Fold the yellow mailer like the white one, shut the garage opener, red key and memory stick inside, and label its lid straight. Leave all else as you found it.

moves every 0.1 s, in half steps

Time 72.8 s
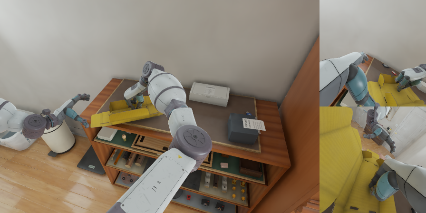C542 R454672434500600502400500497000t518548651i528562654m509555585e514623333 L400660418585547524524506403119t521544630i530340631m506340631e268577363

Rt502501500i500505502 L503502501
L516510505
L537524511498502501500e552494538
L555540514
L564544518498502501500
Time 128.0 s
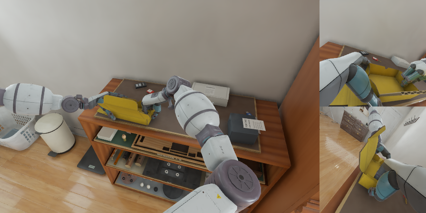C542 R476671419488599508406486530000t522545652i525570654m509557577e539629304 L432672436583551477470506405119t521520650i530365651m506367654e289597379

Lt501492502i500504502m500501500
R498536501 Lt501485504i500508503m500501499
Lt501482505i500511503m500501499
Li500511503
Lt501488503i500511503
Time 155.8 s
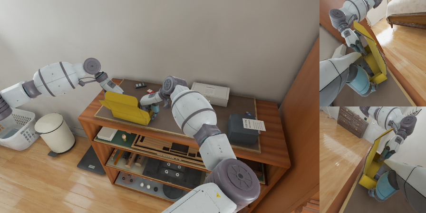C542 R474672419493600505407491536000t521544652i525568654m509556576e539628305 L429669435497600501406497535003t521458652i524423654m509446584e317621387

L495506506491500480500t502482494i503520493
hold
Lt503480494i503521493m500499499
hold
Lt503480493i504520492m500499498
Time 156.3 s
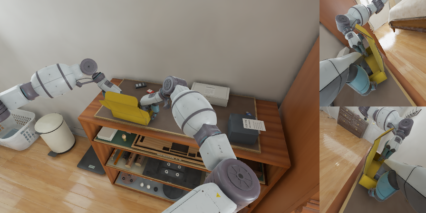C542 R474672419493600505407491536000t521544652i525568654m509556576e539628305 L428669436504600498406504535000t522454651i525431653m509445582e314623386

Lt503479492i503519492
L505508503499502496500t503480493i503517493m500500498
L505510503498502494500t502484495i502513495m500500498
L504514501496500493500t502487497i502510497
L503518501496500493500t502489497i501507497
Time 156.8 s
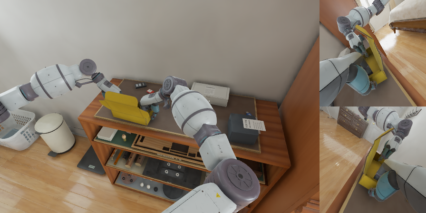C542 R474672419493600505407491536000t521544652i525568654m509556576e539628305 L428669436506600498406507535000t522454651i525430653m509444580e313624385

L503522503496500493500t502491498i501506498m500500499
L503524503496500493500t502492498i501505499
L503522503i501504499
L503516503499502496500t501492498i500503499
L505512503t501493498
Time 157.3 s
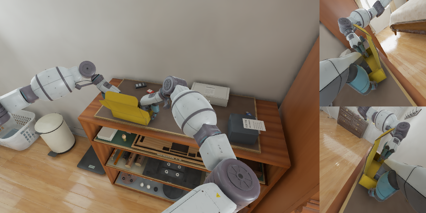C542 R474672419493600505407491536000t521544652i525568654m509556576e539628305 L428672436510599496407511535000t522455652i525430653m509444579e312627385

hold
Li500503499
L505514503i500502499
L505518503t501494498
L505524503
L503528503t502493498i500502500
L503528503t500493498i500503499
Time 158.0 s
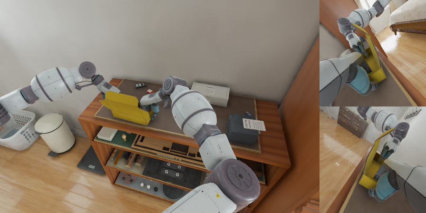C542 R474672419493600505407491536000t521544652i525568654m509556576e539628305 L428672436511599497407511535000t522456652i525430653m509444577e312628384

L503530503
R498534501
hold
Li500502500
hold
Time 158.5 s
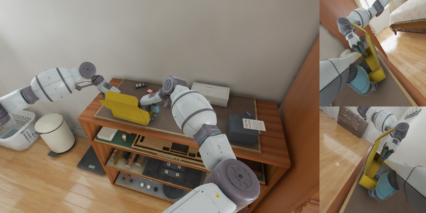C542 R474672419493600505407491536000t521544652i525568654m509556576e539628305 L428673436511599497407511535000t522457652i525431652m509444576e312628384

hold
R500524500t501509498i501495498m500500502 L501522504t500494499
R500516500t500503499i500498499m500500501 L501514504t500498500i500501500m500500501
R501514502t500499500i500500499 L501512504t500501500i500499500
Ri500501500
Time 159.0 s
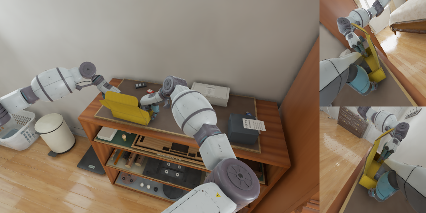C542 R474672419493600505407492536000t520543653i525569654m509557576e539628305 L428673436511599497407511536000t522458653i525430653m509443576e312628384

Rt500499500 Lt500501500i500499500
Rt500499500i500501500m500500501 Li500498500m500500501
Rt500497500i499503500m500499502 Lt500503500i499496500m500501502
Rt501493500i499508501m500500505 Lt500508500i499491501m500500505
R501502504500500500500t501487500i498512501m500499509 L501502504500500500500t500513500i498488501m500501509
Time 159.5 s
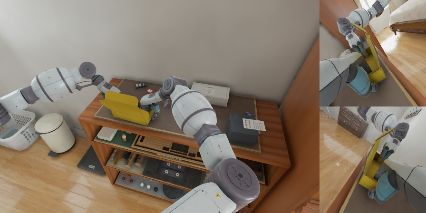C542 R474672419493600505407492536008t521537653i524575654m509556577e539628305 L429672436511599497407511535010t522464652i524424654m509444577e312628384

Rt501488500i498514500m500498515 Lt500510500i499490501m500502515
R501506502t500490500i498512500m499499517 L501506502t500505501i499493501m500501517
R500510500t500496500i499508500m499500514 Lt500500501
Rm499503513 Lm499497513
Rm500503512 Lt500499500m499498513
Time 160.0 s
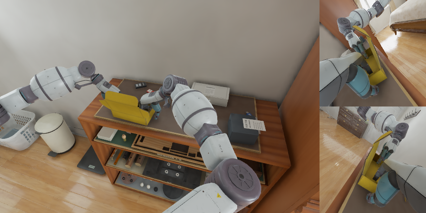C542 R475670419493600506407491536025t521526653i522590654m508553591e539628305 L428671436511599498407511535019t522470653i523414655m509447591e312627384

Rm500503512 Li500499500m499497513
hold
Rt501498500i500502500m499504510 Lt500501500
Rt500498500 Lt500502500i500498500
Rm499504509 Lm499496509
Rm499504508
Lt500501500i499500500m499496508
Rm500504507 Li499500500
Lm500496507
Rm500503507
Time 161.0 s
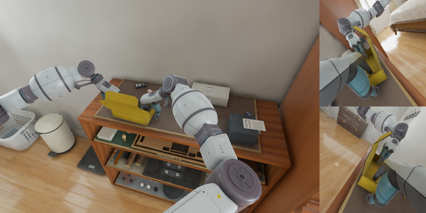C542 R475669419493600506407491536028t521524653i522592655m509554594e540628305 L428670436512599498407512535022t521472653i522412655m508446594e311627384

Rm499503507 Lm500496507
R499520503t500498500i499501500m499503506 L503520503t500499500i500502500m500498505
R499498503t500495500i499504500 L503498503t500497499i500503499m500499501
R501468502 L501468504498500501500t500493499i501507499m500500497
R504438501500500500500 L497436505499498498500t500491498i501509498
R510416497502502499500m501498497e511460501 L489414506t501492499e492458507
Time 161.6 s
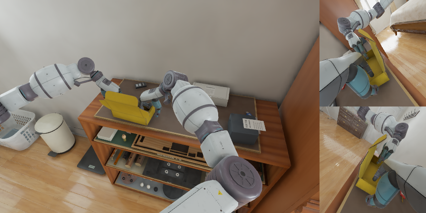C542 R475663420493600506407491536036t521520653i521596655m508557599e540625305 L428664437511599497407512535014t521466652i523418654m509446591e311625385

R526430490501512502500m501497496e520464483 L473424513497488499500t500504501i499495501m500500502
R551452488499526504500m500498495e532476461 L456450526497474499500i499493502
R568476489499534504500e538488442 L442472537497466499500
R574480487501534504500m500500498e539488437 L439478540497466499500
R573476485502534506500e537488436 L438472543497464499500
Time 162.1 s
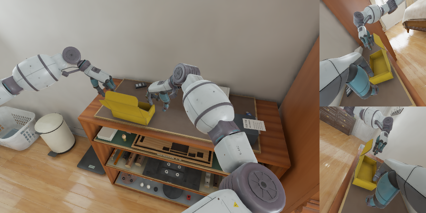C542 R488651417491599508417489555035t521519653i521596655m508554594e548619295 L417651444513599498402513514019t521470653i523414655m509446593e300618383

R572476484502536506500e533488439 L437474539497464499500
R567478485501534504500e529486445 L440474536499468498500
R559482488501528504500e523488453 L448480533499472498500
R538490494501518502500 L467488523500482500500
R516498499
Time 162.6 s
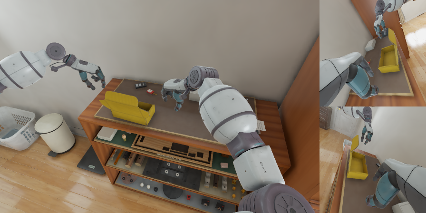C542 R503645413490599511435485574035t521519653i521596655m509554593e554616282 L403645453514599500402514488020t521470653i523414655m509446593e289614378

hold
L501502502500500500500
hold
hold
R499500498 L499500498
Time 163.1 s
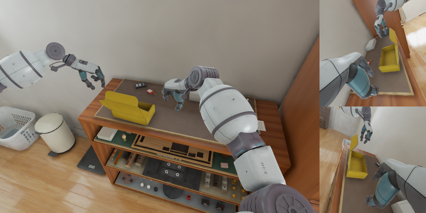C542 R504645413490599511435485575035t521519653i521596655m509554593e554616282 L403645453514599500402514487020t521470653i523414655m509446593e289614378

R499500498 L499500496
R499500498 L499498496
hold
hold
L500502500
hold
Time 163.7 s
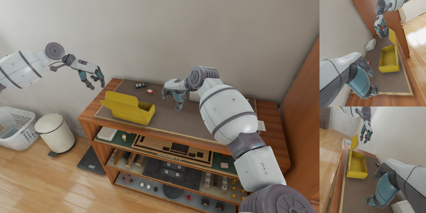C542 R504645413490599511435485575035t521519653i521596655m509554593e554616282 L403644452514599500402514487020t521470653i523414655m509446593e289614378

B506500500
B519500500
B533500500
B538500500
B532500500
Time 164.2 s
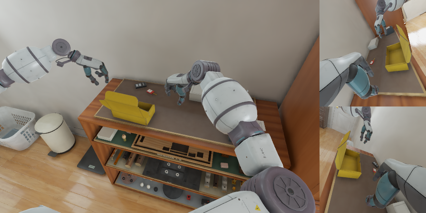C542 R508646426490599511435485575035t521519653i521596655m509554593e558616292 L407645465514599500402514487020t521470653i523414655m509446593e292614388

hold
hold
hold
hold
hold
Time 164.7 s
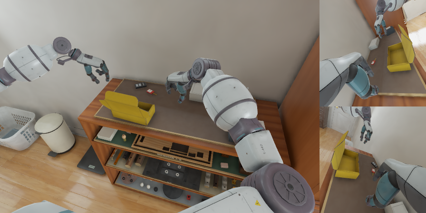C542 R508644426490599512435485575035t521519653i521596655m509554593e559615295 L407643465514599501402514487020t521470653i523414655m509446593e293613392

hold
hold
hold
hold
hold
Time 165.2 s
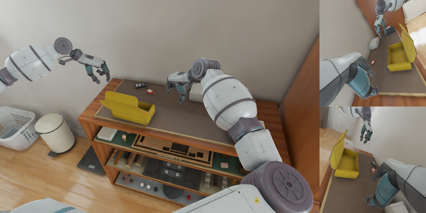C542 R508645427490599512435485575035t521519653i521596655m509554593e559616296 L408644466514599501402514487020t521470653i523414655m509446593e293614392

hold
Lt500501500i500497500
L500500500t500510502i499487502
Lt500526502i499472501
Lt500535500i499468499
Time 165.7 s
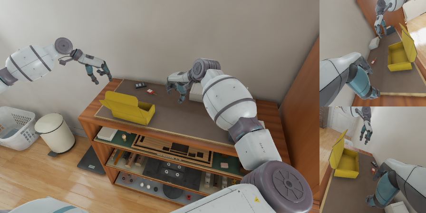C542 R508645427490599511435485575035t521519653i521596655m509554593e559616296 L408644466514599500402514487047t521487656i521394657m509446593e293614392

Lt501529498i500470496
Lt500521496
hold
hold
hold
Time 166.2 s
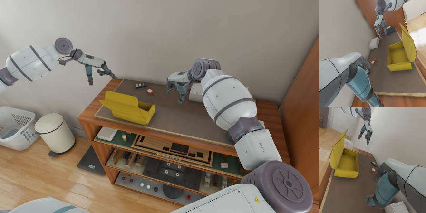C542 R508645427490599511435485575035t521519653i521596655m509554593e559616296 L408645466514599500402514487085t521514652i522370653m509446593e293614392

R497500503i500501500 L498498494
R479504526499504498500 L490496469
R459508549497510499500 L482492443502500499500
R441510567497512497500 L476490432
R435510575497514497500e461494577 L478490436e451490469
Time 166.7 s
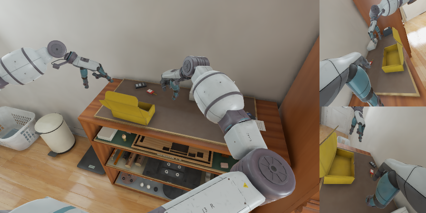C542 R500647438492599510440487579036t521519653i521597655m509554593e555616305 L404643455514599502402514487086t521514652i522370653m509446593e285614388

R435512579497514497500e457494576 L487492460
R437512579497514497500e453492578
R435514579497514497500e449494577 L502502499
R435514579499514496500e444494576 L501502502
R433512580499514496500e440490576
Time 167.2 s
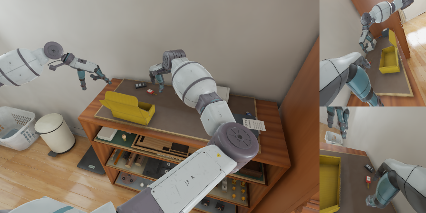C542 R483650458495600507450492586036t521519653i521597655m509554593e542614326 L403642452514599501402514487086t521514652i522370653m509446593e281612385

R434512577499514496500
R434510577499514496500
R435512579499516496500
R435512579499516496500
R434512577499514496500e414486567
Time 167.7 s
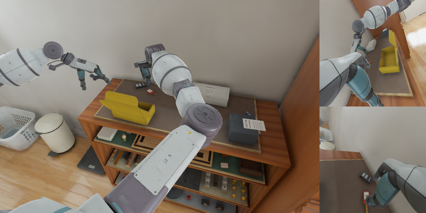C542 R467653478498600504462496592036t521519653i521597655m509554593e523612346 L403642451514599501402514487086t521514652i522370653m509446593e281612385

R441510571499512498500e417482562
R452508559499510498500
R473508534501508497500
R490502514
hold
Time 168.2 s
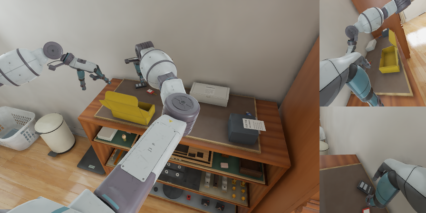C542 R458655489499600503468497595036t521519653i521597655m509554593e508610356 L403642452514599501402514487086t521514652i522370653m509446593e281612385

hold
R500500500500500500500
hold
hold
hold
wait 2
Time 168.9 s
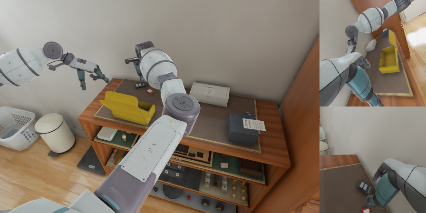C542 R458655489499600503468497595036t521519653i521597655m509554593e508610356 L403642451514599501402514487086t521514652i522370653m509446593e281612385

hold
hold
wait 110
R495526518498502501500
R490552535496504499500
R487574538
